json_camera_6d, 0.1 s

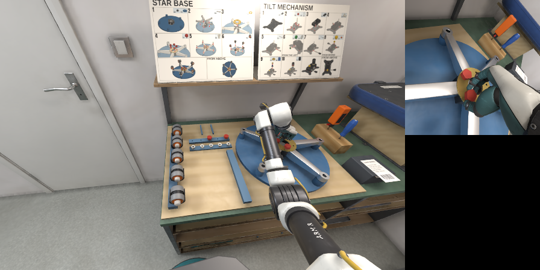R 380 25 722, -4 74 67, 90 -27 34, 21, tips 15 27 124, 23 63 125, 6 63 125, -10 43 56, -22 42 51. Base. Head -13 35. Camera 608, 3 -74 -67
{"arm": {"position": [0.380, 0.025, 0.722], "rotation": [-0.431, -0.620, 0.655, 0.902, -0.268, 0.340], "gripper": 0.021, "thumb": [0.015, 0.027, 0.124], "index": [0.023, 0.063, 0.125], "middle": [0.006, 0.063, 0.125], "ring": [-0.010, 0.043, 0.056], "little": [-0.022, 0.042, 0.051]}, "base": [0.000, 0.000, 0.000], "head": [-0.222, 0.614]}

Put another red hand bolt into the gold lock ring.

{"arm": {"position": [0.381, 0.026, 0.721], "rotation": [-0.015, -0.673, 0.740, 1.000, 0.010, 0.029], "gripper": 0.006, "thumb": [0.015, 0.035, 0.123], "index": [0.023, 0.061, 0.125], "middle": [0.006, 0.060, 0.124], "ring": [-0.010, 0.043, 0.057], "little": [-0.021, 0.041, 0.052]}, "base": [0.000, 0.000, 0.000], "head": [-0.222, 0.614]}
